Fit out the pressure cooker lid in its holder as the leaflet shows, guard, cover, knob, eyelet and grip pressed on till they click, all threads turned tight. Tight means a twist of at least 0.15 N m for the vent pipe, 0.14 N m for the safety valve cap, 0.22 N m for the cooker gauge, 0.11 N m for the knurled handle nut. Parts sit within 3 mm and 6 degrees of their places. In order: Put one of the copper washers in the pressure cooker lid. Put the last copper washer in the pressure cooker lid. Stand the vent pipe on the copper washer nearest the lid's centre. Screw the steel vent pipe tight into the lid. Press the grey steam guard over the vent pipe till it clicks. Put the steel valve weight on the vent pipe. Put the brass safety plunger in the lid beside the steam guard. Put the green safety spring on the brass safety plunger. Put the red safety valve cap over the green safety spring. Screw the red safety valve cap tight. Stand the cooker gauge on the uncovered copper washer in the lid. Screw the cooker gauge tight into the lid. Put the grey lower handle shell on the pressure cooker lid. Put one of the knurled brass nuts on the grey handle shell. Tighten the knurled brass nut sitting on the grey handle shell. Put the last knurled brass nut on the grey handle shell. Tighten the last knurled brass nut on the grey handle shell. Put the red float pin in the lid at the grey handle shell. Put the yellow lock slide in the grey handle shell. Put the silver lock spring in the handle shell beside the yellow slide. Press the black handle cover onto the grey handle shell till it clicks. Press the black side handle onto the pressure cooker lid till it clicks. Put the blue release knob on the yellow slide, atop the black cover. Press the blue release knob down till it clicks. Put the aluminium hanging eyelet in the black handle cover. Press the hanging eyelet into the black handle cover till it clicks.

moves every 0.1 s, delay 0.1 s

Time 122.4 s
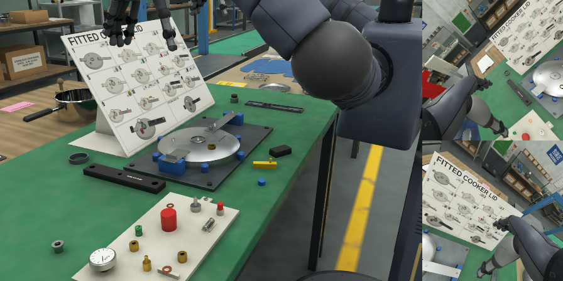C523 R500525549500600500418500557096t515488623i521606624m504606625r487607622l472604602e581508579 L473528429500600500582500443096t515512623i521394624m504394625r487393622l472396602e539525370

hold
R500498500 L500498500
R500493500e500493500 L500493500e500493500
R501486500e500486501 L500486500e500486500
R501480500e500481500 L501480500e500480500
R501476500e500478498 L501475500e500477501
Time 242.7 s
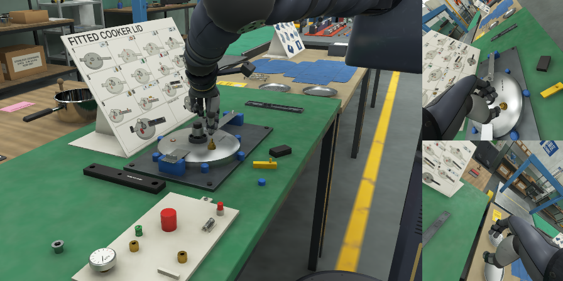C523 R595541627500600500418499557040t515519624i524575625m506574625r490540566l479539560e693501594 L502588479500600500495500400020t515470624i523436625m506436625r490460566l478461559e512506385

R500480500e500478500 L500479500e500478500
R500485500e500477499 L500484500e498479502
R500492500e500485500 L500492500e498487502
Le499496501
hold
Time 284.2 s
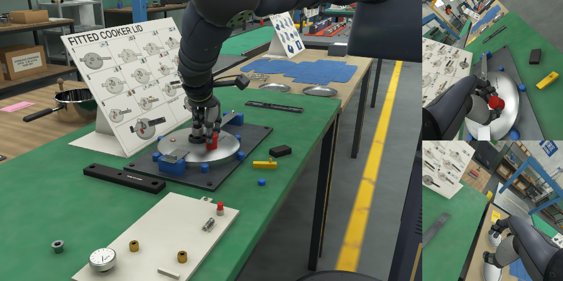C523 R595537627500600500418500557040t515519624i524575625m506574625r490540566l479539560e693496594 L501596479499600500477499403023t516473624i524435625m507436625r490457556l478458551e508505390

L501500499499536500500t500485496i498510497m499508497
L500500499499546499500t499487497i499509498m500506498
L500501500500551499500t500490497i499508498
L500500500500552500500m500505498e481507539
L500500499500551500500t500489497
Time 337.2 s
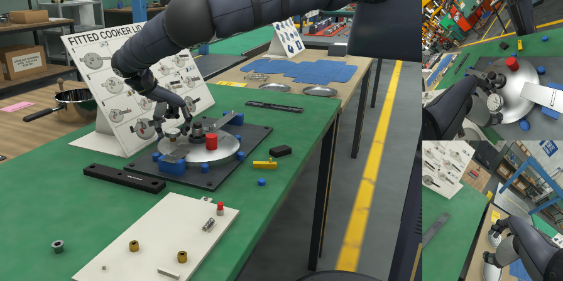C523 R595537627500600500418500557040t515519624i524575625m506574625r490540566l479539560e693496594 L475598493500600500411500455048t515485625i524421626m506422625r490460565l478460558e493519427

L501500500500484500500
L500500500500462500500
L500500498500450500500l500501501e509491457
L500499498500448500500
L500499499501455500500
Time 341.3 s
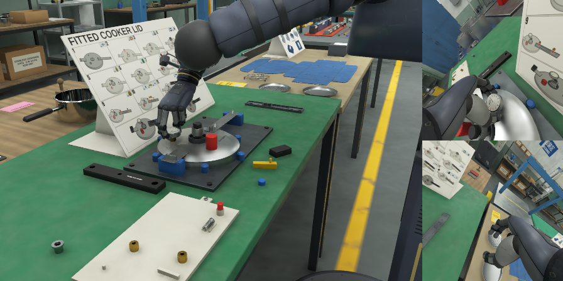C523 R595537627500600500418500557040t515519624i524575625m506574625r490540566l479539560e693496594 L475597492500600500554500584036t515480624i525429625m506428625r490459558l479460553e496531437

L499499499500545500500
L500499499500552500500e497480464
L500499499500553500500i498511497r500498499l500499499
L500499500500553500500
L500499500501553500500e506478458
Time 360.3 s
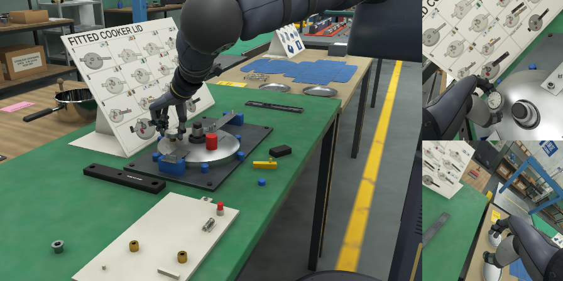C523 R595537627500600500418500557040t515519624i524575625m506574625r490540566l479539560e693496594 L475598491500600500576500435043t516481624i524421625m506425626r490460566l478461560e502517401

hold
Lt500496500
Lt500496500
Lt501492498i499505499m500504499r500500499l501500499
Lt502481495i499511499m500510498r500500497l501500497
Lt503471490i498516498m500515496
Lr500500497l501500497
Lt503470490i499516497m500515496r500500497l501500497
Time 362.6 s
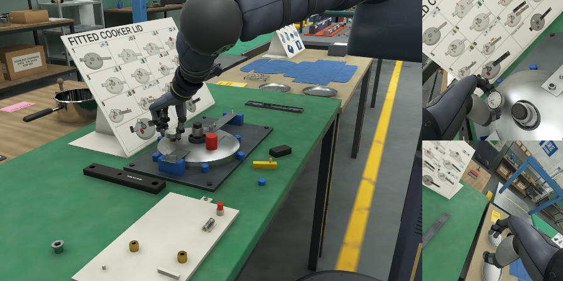C523 R595537627500600500418500557040t515519624i524575625m506574625r490540566l479539560e693496594 L475598491500600500576500436035t515476624i524423625m507427625r490457556l478458551e502517401

L501500501500515500500
L502500500500516500500
L502500500500516500500
L502500501500516500500t497471490i499517497
L503500501500516499500
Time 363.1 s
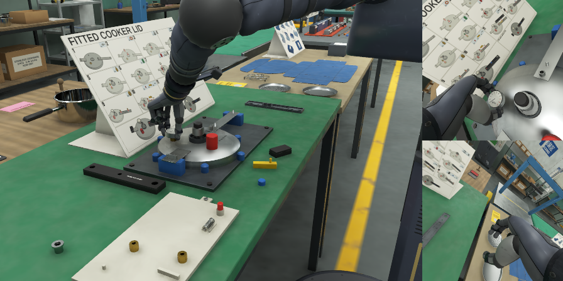C523 R595537627500600500418500557040t515519624i524575625m506574625r490540566l479539560e693496594 L474598491499600500558500419034t521475624i523422625m506429625r490457556l478458550e502514400

L504500501500516499500t494472490i500517497m500511496
L505500502500513500500
L506500502500509500500t491472490i501518497
L501499500500498500500
Lt490473489
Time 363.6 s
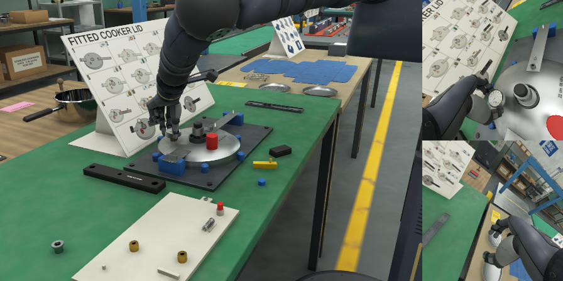C523 R595537627500600500418500557040t515519624i524575625m506574625r490540566l479539560e693496594 L474598491499600500540500408033t522474624i522422626m504431624r490457556l478458550e501511400

hold
Lt490473489
Lt497476491i499518496
L504499501500503500500t506479494i498521495m500511496
L505499501500509500500
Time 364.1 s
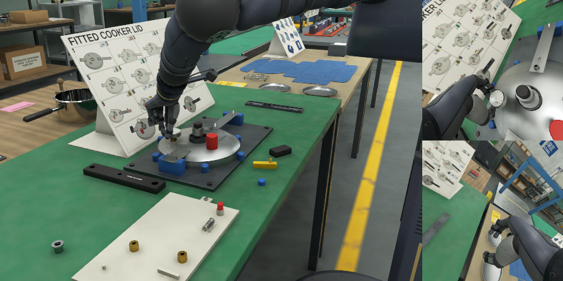C523 R595537627500600500418500557040t515519624i524575625m506574625r490540566l479539560e693496594 L473598491499600500543501410020t504464620i525424625m506434623r490457556l478458550e502512400

L505499500499514499500t513480493i498519496m500510496
L505499501499516499500m500509497
L506499501500515499500i498519496
L507499501500510499500t509479492i498520496
hold
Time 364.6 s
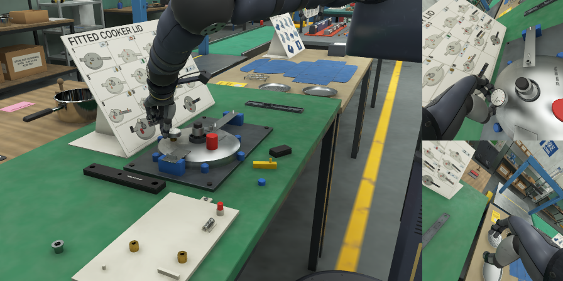C523 R594537627500600500418500557040t515519624i524575625m506574625r490540566l479539560e693496594 L472598491499600500522500402015t509463621i524424625m505441622r490457556l478458550e500509402

Lt507478491i498522495m500504499
hold
L502498500500500500500
hold
Lt509479491m500505498
Lt510483493i498521495m500505498
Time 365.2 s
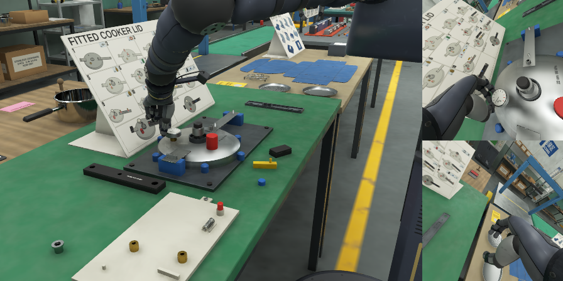C523 R595537627500600500418500557040t515519624i524575625m506574625r490540566l479539560e693496594 L471597491498600500521500402007t507457619i524426626m505444621r490457556l478458550e500509403

L501499499500500500500
hold
Lt509483492i498521494m500505498
Lt508483492i499519495m500506498
hold
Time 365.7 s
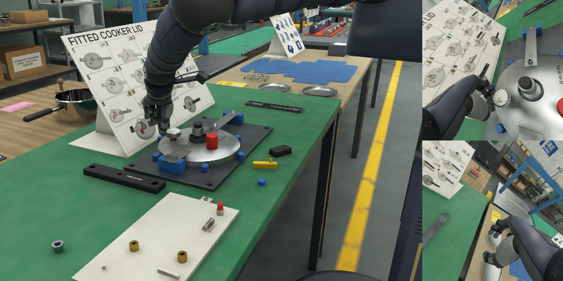C523 R595537627500600500418500557040t515519624i524575625m506574625r490540566l479539560e693496594 L470597491498600500521501402003t509455620i523430625m505444622r490457556l478458550e500509403

Lt507491496i499515496m500502499r500501501l500500501
L506500497t506511503i499503499m500491502r500502503l501503503
Lt505529505i500492500m500480503r500504507l501502505
Lt504533505i500490500m500479503r500502506l501502507
Lt506532503i500490500
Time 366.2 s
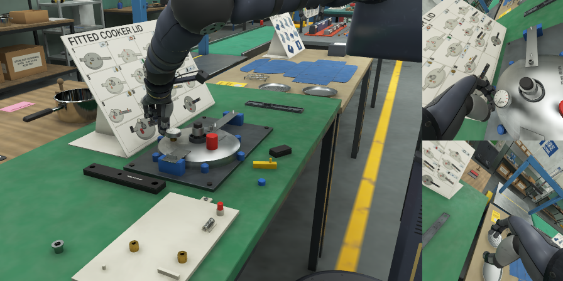C523 R595537627500600500418500557040t515519624i524575625m506574625r490540566l479539560e693496594 L470597492498600500521501402013t510460621i523430625m506435624r490459559l479461553e500509403

Lt502514501i500493500m500495500r500500502
Lt501502501i500498500r500500502l500500502
Lt500496501i500501500r500500502
Lt500496500r500500502
hold
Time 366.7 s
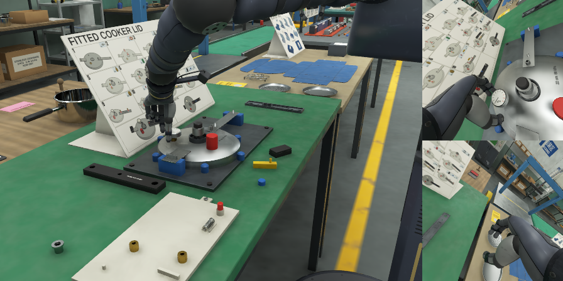C523 R595537627500600500418500557040t515519624i524575625m506574625r490540566l479539560e693496594 L471597491498600500520500402051t515487625i524420625m506421625r490460565l479461559e500509403

Lr500500501
hold
hold
L503495500500501499500
L507488500
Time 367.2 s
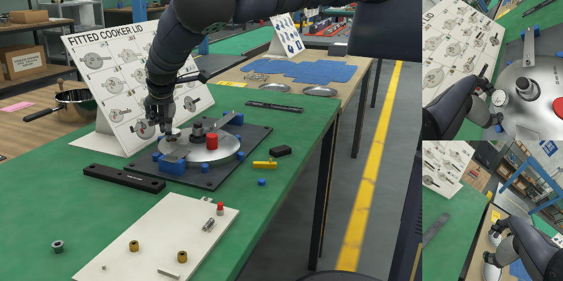C523 R595537627500600500418500557040t515519624i524575625m506574625r490540566l479539560e693496594 L471597491498600500520500402049t516485624i523421625m506421625r490460566l479461560e500509403

L507483500
L504480500
L501481500
L499486500
L500492500
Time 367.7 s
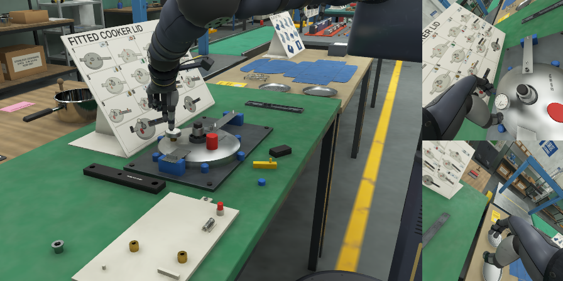C523 R595537627500600500418500557040t515519624i524575625m506574625r490540566l479539560e693496594 L474589491499600500520500402049t516485624i523421625m506421625r490460566l479461560e501506399

hold
hold
hold
Lt499502500i500498500m500502499
Lt499508501i498490501m499516492
Lt500518501i495481501m499527477
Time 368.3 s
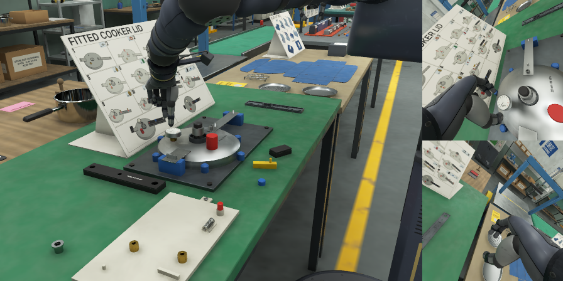C523 R595537627500600500418500557040t515519624i524575625m506574625r490540566l479539560e693496594 L474586491499600500520500402049t515486625i523420626m506423625r490460566l479461560e502506399

Lt500523499i494481500m500531462
Lt500519498i494484497m501519460
hold
hold
Lm501500496
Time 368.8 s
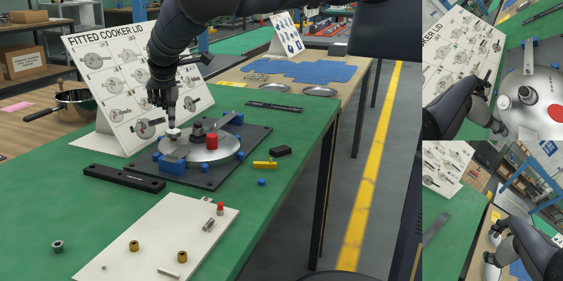C523 R595537627500600500418500557040t515519624i524575625m506574625r490540566l479539560e693496594 L474586491499600500520500402070t515511623i516397625m506457577r490460566l479461560e502506399

hold
Lm500500499
L501500501500501500500t500492501i499504501
L508501509500502500500t500485501i499512501
L516503519500503500500t500485499i500512500
L524505529500505500500t500489494i500509498
L531506536500507500500t500489488i500509489e487503528
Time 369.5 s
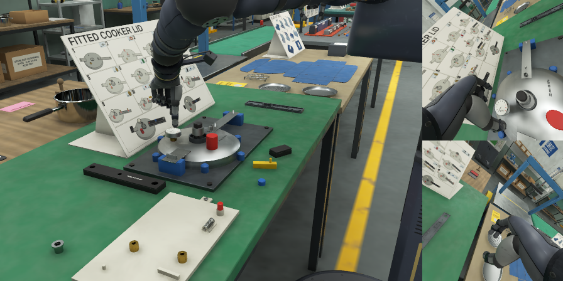C523 R595537627500600500418500557040t515519624i524575625m506574625r490540566l479539560e693496594 L477587495499600500517500401051t515498624i515408626m506457575r490460566l479461560e500507401

L534507539500508500500t501489488i500511488
L534507540500508500500t501491499i501508497m500500498r500500499l500500499
L535507539500508500500t500501499i500500496m501500500r500500501l501500500
L535507539500507500500t500498494i500501497r500500501
L535507540500507500500t501490489i501509494m500500499r500500499l500499499
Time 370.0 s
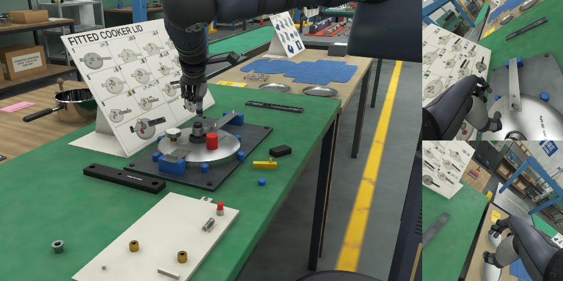C523 R595537627500600500418500557040t515519624i524575625m506574625r490540566l479539560e693496594 L495591517499600500502500400031t516484616i515420617m506457573r490460566l479461559e493511419

L534507540500508500500t501482490i502517495m500500497r500500497l500500497e496510543
L534506540501508500500t500502500i501500497m499500500r500499500l500500501e499510544
L534506539501507500500t500509502i500493497r500500501l500500501e502511543
L535507539500507500500i499490498m500500502l500500502
L534507539500508500500
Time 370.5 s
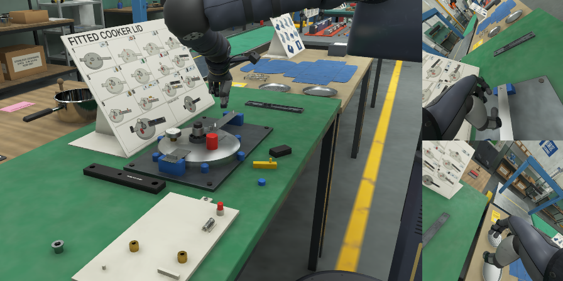C523 R595537627500600500418500557040t515519624i524575625m506574625r490540566l479539560e693496594 L514595539500600500488500401024t516480607i516426609m506457573r490460565l479461559e492518443

L534507539501508500500
L535507539501507500500
L535507539500507500500e517507546
L534506540500508500500e520504546
L534506540501508500500e524506544
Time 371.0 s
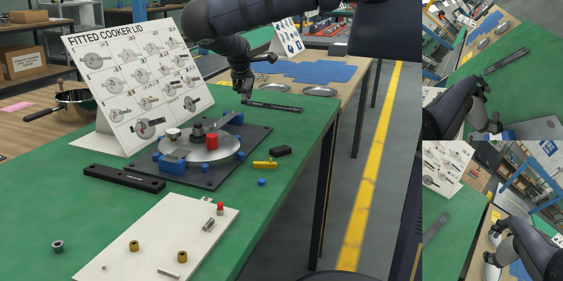C523 R595537627500600500418500557040t515519624i524575625m506574625r490540566l479539560e693497594 L533599562500600499474499404030t516484608i516422608m506457574r490460566l479461560e498523469

L534507539501507500500
L534507539500507500500
L533506538501507500500e535518533
L529506534501507500500e537526525
L524507527501506500500e536525519
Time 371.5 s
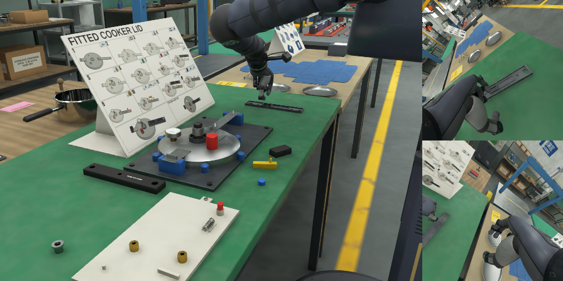C523 R595537627500600500418500557040t515519624i524575625m506574625r490540566l479539560e693496594 L551603585500600499460500409030t516484608i516422608m506457574r490460566l479461560e514529492

L517508519501504500500e529519513
L510508512e520511509
L504505505e509505503
L501501501
L499500500500500500500
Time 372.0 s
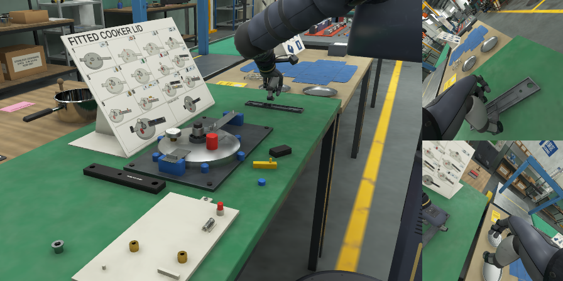C523 R595537627500600500418500557040t515519624i524575625m506574625r490540566l479539560e693496594 L560606594500600500454500411030t516484608i516422608m506457574r490460566l479461560e528538500

hold
hold
L500507500
L500515501
L500517501
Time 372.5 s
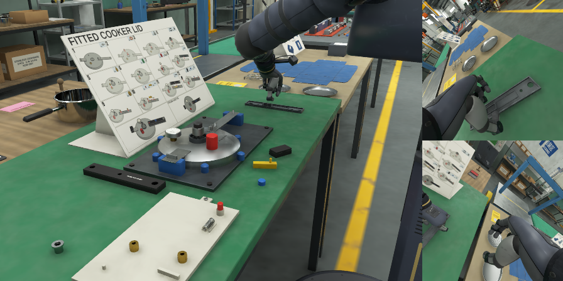C523 R595537627500600500418500557040t515519624i524575625m506574625r490540566l479539560e693496594 L559608594500600500454500411030t516484608i516422608m506457574r490460566l479461560e529539500

L500516500
L500513499
L500509499
L499504500
hold
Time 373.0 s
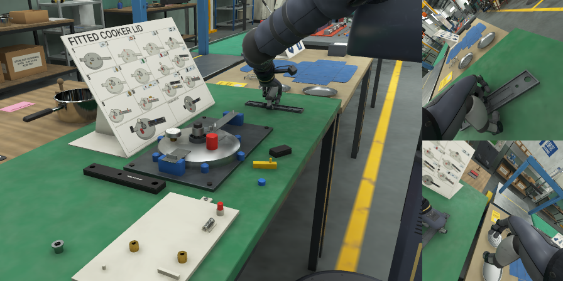C523 R595537627500600500418500557040t515519624i524575625m506574625r490540566l479539560e693496594 L559616595500600500454500411030t516484608i516422608m506457574r490460566l479461560e533542500

L500501500t499500500
Lt500498499i501504500
Lt500496499i501505500
Li500505500
Lt500495500i500505500
Li500505500
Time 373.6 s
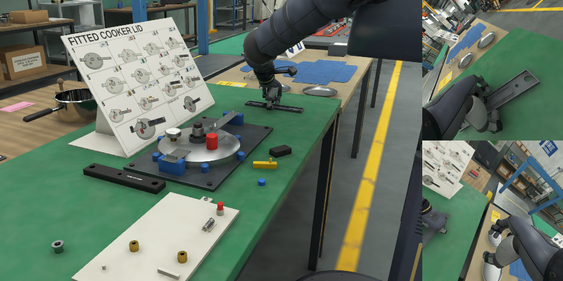C523 R595537627500600500418500557040t515519624i524575625m506574625r490540566l479539560e693496594 L560616595500600500454500411025t516481606i517426608m506457574r490460566l479461560e534542500

Lt500501500i500501500
Lt500497499i500504499m500500499r500500499l500500499
Lt501492498i502508497m500500497r500500497l501500497
Lt501488497i502511496
Lm500500497r500500497l501499497
Lt501488497i502512496m500500497r500500497l501500497
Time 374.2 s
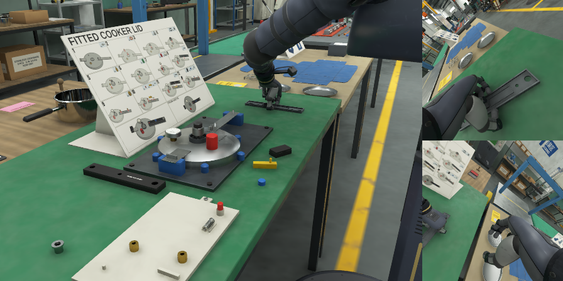C523 R595537627500600500418500557040t515519624i524575625m506574625r490540566l479539560e693496594 L559616595500600500454500411022t516479606i517429607m506456571r490460563l479461557e534542500

Lm500500497
Lm500500497r500500497l500500498
L500498499t501488496m500500497r500500497l500500498
L499489498500501500500
L495478495500504500500m500500497r500499498l500499498
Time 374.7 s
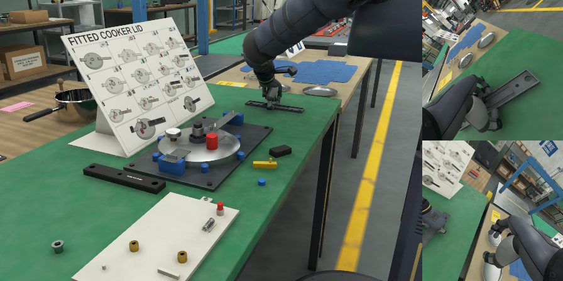C523 R595537627500600500418500557040t515519624i524575625m506574625r490540566l479539560e693496594 L559615594500600499454500411021t517479607i518429608m506456567r491460559l479461553e533542500

L486475483500513500500
L476478469500522500500e467492479
L470483462500527500500i501513495m500499498r499499499l500499499e469494476
L467488460500529499500e475497477
L467490459500530499500e479496480
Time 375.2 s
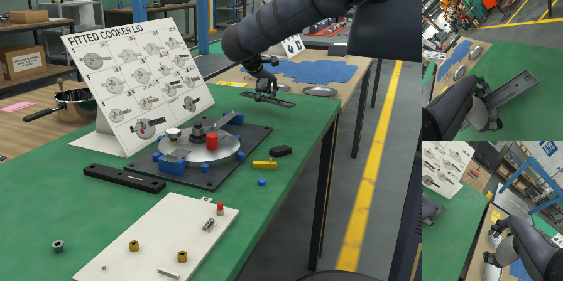C523 R595537627500600500418500557040t515519624i524575625m506574625r490540566l479539560e693496594 L549604580499600500426499433022t517479607i517429608m506456563r490459557l479459551e520539491

L468491459499531499500r500498499e482493483
L468491459499531500500
L468491459499530500500
L467490459499530499500
L467491459499530499500
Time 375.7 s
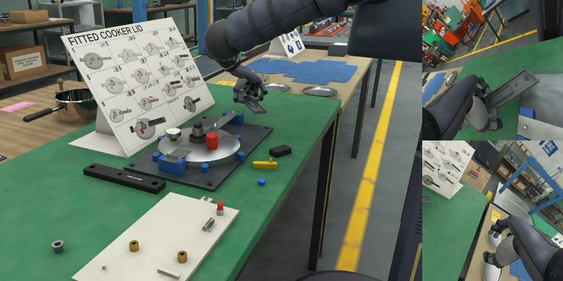C523 R595537627500600500418500557040t515519624i524575625m506574625r490540566l479539560e693497594 L531599557499600500401499484022t517479607i517429608m506455563r490457556l478459551e509535481

L468491459500530500500e487488489
L469492460500529500500e487487489
L472496464499526500500e490490491
L477501470499522500500
L486507481499514500500
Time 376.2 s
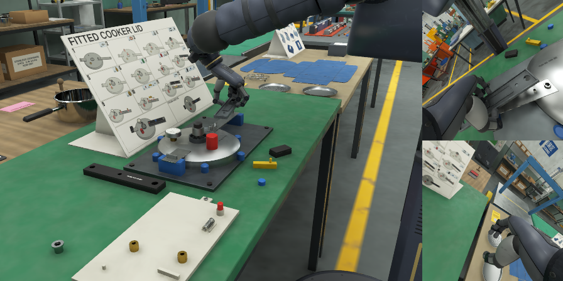C523 R595537627500600500418500557040t515519624i524575625m506574625r490540566l479539560e693496594 L516596538500600501405499532022t517479607i517429608m506455563r490457556l478459551e503530474

L493512491499506500500
L498509497499502500500
L500503500499501500500
L500500500
hold
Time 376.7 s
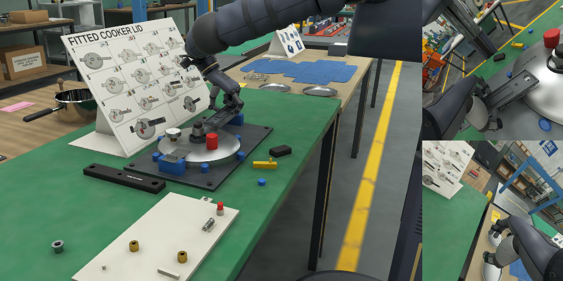C523 R595537627500600500418500557040t515519624i524575625m506574625r490540566l479539560e693496594 L512599532500600500410500545022t517479607i517429608m506455563r490457556l478459551e503531473

hold
hold
L500500500500501500500
L500500500500502500500
L500501500
L500502500500501500500
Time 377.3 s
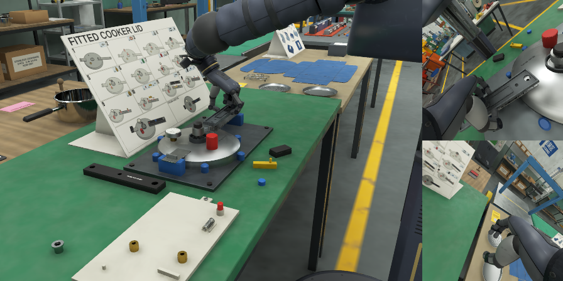C523 R595537627500600500418500557040t515519624i524575625m506574625r490540566l479539560e693496594 L512599532500600500411500546022t517479607i517429608m506455563r490457556l478459551e503531473

L500503500
L500503500
hold
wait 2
L500500499
L500502499
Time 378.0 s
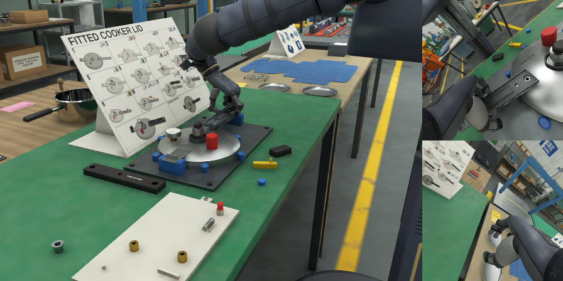C523 R595537627500600500418500557040t515519624i524575625m506574625r490540566l479539560e693496594 L512601532500600500412500547022t517479607i517429608m506455563r490457556l478459551e503531474

L500503500
L500503500
L500502500
hold
hold
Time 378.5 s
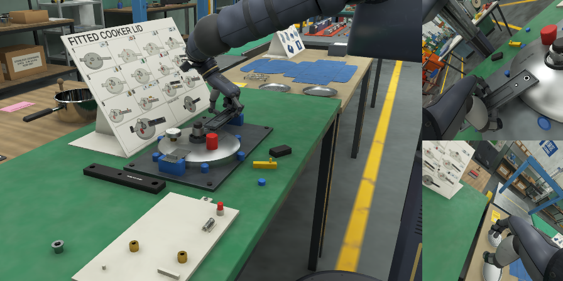C523 R595537627500600500418500557040t515519624i524575625m506574625r490540566l479539560e693496594 L512602532500600500412500547022t517479607i517429608m506455563r490457556l478459551e504532474

L500501500
L500503500
L500504499
L500504499
hold
hold
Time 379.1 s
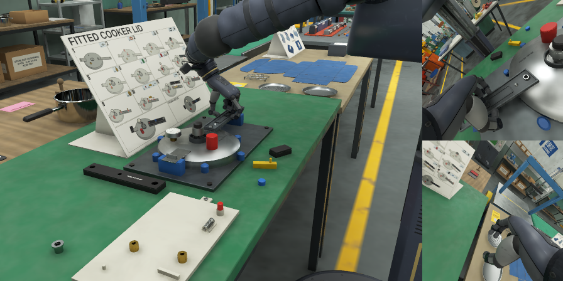C523 R595537627500600500418500557040t515519624i524575625m506574625r490540566l479539560e693496594 L512604532500600500412500547022t517479607i517429608m506455563r490457556l478459551e504533475

L500500500
hold
Lt500491497i502510497
Lt500497499i501503499
Lt500501500i500499500
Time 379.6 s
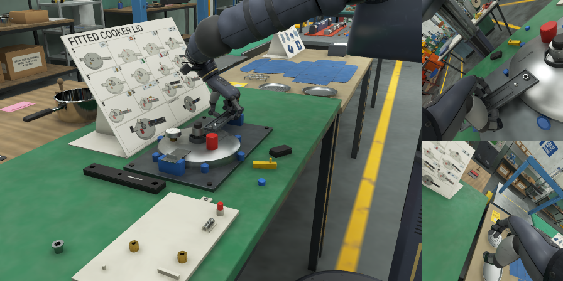C523 R595537627500600500418500557040t515519624i524575625m506574625r490540566l479539560e693496594 L512604532500600500412500547022t517479607i517429608m506455563r490457556l478459551e504533475

Lt500503500i500498500
Lt499504500i499497500
Lt499504501i499496500
Lt499503501i499495500m500501505r500502503l500500503
Lt500502500m500502507r500502506l500501503
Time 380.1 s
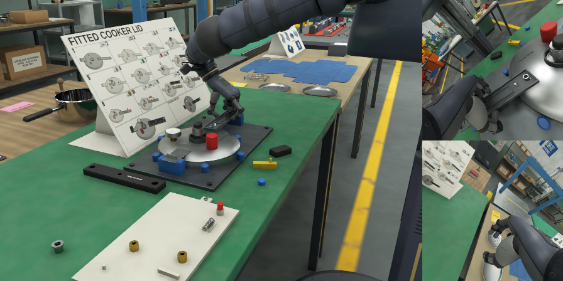C523 R595537627500600500418500557040t515519624i524575625m506574625r490540566l479539560e693496594 L512604532500600500412500547029t516483607i516424608m506455563r490457556l478459551e504533475

Lm500502508r500501504l501502506
Lm500500506r500500502
Lm500499504r500500502l500500503
Lm500499503l500500502
Lr500500502l500500502
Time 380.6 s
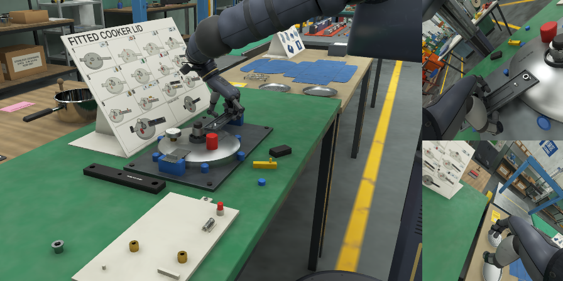C523 R595537627500600500418500557040t515519624i524575625m506574625r490540566l479539560e693496594 L512604532500600500412500547031t516485607i516421608m506457573r490459562l479460557e504533475

Lr500500502
Lr500500502
L500498500r500500502
L500488500
L500477498500499500500t500497499i501504499r500501501
L498467491500496500500t501489500i502511500r500501501e485485482
L497462482500491500500t500496499i501503499m500500499r500501500e481484469
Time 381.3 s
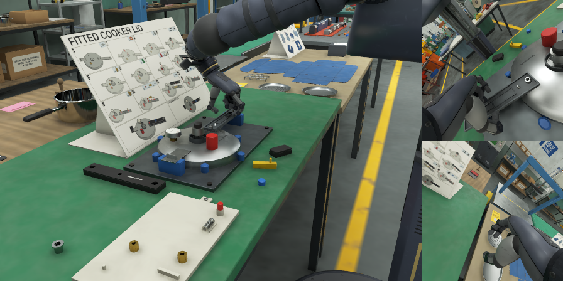C523 R595537627500600500418500557040t515519624i524575625m506574625r490540566l479539560e693496594 L512600532500600500411500546031t516485607i516422608m506457574r490459565l479461559e503531473

L494474467500483500500i500502500m499500500e480490451
L492491454500477499500t500500499i500504500m500500501e483496436
L491500448500475499500t500498500i500505500m500500501
L491503448500474499500i500504500r500500501
L491504449500474499500t500496500
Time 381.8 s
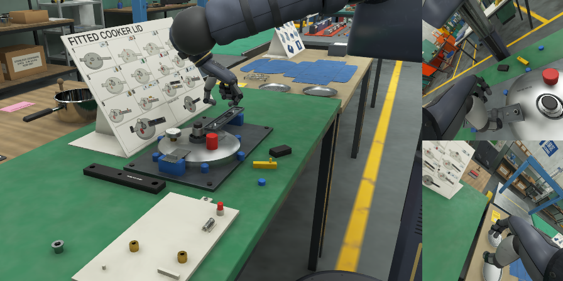C523 R595537627500600500418500557040t515519624i524575625m506574625r490540566l479539560e693496594 L509588513500600500401500514019t517478606i517431608m506457575r490460566l479461559e494526444

L491504449500475500500i500504499m500500499r500499499
L491504449500474500500t500498500i500501500r500499500
L491504449500474499500t500499499i500503499
L491504449500475499500t501499500i500498500r500500501
L491504449500475500500m500500501
